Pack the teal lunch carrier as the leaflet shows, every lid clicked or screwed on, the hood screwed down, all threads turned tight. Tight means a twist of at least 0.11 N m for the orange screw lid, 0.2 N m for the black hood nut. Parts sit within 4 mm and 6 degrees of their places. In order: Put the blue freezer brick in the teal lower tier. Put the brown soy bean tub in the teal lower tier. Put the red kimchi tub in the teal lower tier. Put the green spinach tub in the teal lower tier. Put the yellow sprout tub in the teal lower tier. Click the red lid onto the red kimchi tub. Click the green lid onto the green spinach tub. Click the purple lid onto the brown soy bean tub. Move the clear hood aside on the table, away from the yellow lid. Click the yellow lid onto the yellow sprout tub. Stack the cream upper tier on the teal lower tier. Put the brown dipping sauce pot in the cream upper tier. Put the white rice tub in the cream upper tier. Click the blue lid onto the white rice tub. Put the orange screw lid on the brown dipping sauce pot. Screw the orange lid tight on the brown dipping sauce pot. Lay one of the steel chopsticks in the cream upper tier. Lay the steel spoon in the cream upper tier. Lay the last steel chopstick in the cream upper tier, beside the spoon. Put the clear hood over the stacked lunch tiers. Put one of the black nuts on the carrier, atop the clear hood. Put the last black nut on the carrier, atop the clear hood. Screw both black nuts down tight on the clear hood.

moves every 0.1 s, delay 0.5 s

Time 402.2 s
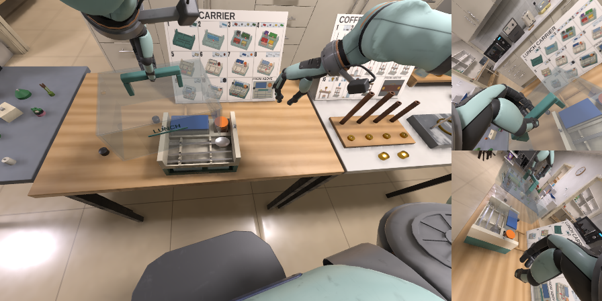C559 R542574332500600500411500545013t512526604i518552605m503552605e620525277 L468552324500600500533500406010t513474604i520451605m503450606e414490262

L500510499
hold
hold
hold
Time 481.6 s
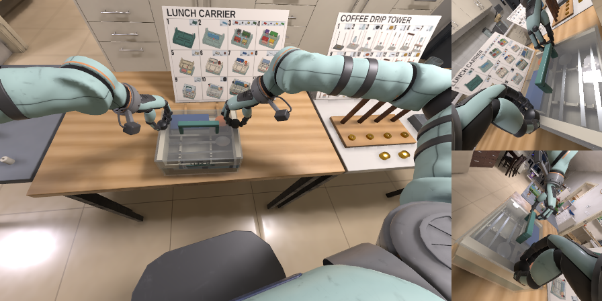C559 R512595329501600500404501529018t513523604i517553605m503554605e603543302 L460595326499600499435498424018t514476604i518445606m502445605e387536266

R501497499501550499500 L500498498500548500500
R500497499502529498500 L500497498500528500500
R500497498501510498500 L500497498500509500500
Lt500486496i498509497m501508497
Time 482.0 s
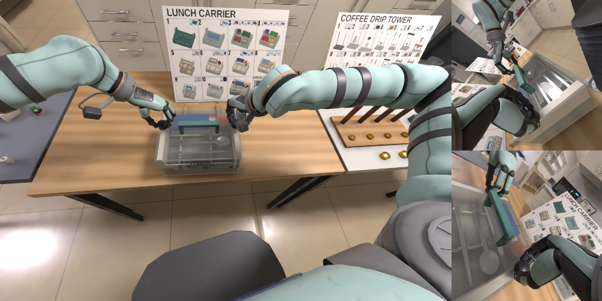C560 R512595329500600499458501591018t512523604i517554605m503555606e596543307 L460595326500600500400500492018t514476604i519445606m503445606e391546270

R501497498 Lt500489497i499507498m501507498
Rt500511497i500492497m500495498 Lt500492498i499505498m501505498
Rt500503499i500498499m500499499 Lt500497500i500502500m500501500
Rt500499500i500501500m500501500 Lt500501500i501500500m500499500
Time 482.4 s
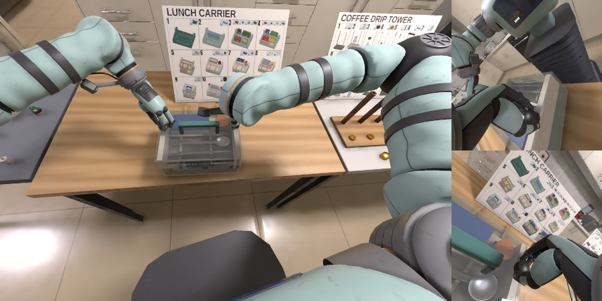C560 R512595330500600500524500597018t513523604i517553605m503554605e580537315 L460595325501600500416501554018t513477605i519447605m503446606e404549278

Rt500499500i500501500m500501500 Li501499500m500499500
Rt500498500i500502500m500502500 Lt500501500i500498500m500498500
Rt500498500i499502500m500503500 Lt500502500i500498500m500498500
Rt500495500i499506500m500506500 Lt500505500i500494500m500494499
Rt500497500
Ri500504500 Lt501502499i499496499
